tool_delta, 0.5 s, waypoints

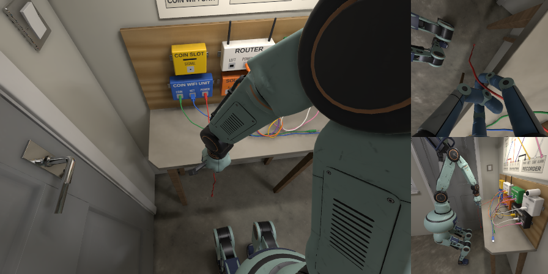R 33 627 272, -1 100 8, -13 -8 99, 12, tips 0 28 100, 6 3 145, -6 3 145. Base. Head -8 57. Camera 1396, 0 84 54, 100 0 0

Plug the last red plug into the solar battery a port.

R500490509500500500497t500500502i499499499m502500499 B500500500 E500500
